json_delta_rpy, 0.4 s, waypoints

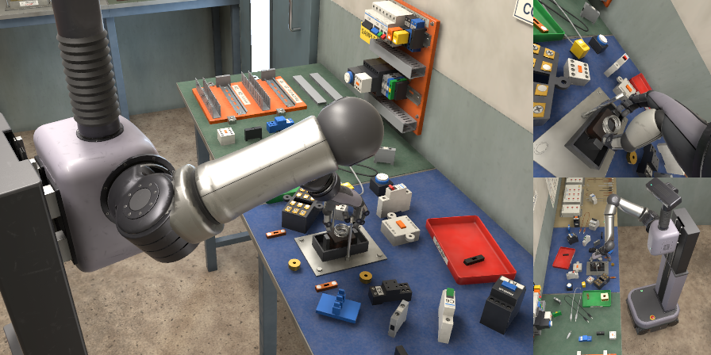R 484 -79 66, -1 0 -100, 97 -25 0, 44, tips 13 11 104, 20 68 105, 5 68 105, -9 34 56. Base. Camera -148 -757 792, 46 70 -55, 83 -55 0

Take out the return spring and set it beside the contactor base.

{"arm": {"position": {"x": -0.1, "y": -0.3, "z": -5.7}, "rotation": {"roll": 0.0, "pitch": -0.1, "yaw": 0.0}, "grip": 0.52, "thumb": {"thumb_x": 0.0, "thumb_y": 2.4, "thumb_z": 0.0}, "index": {"index_x": 0.0, "index_y": -2.5, "index_z": 0.0}, "middle": {"middle_x": 0.0, "middle_y": -2.6, "middle_z": 0.0}, "ring": {"ring_x": 0.0, "ring_y": 0.0, "ring_z": 0.5}}, "base": {"forward": 0.0, "left": 0.1, "turn_left": 0.0}}
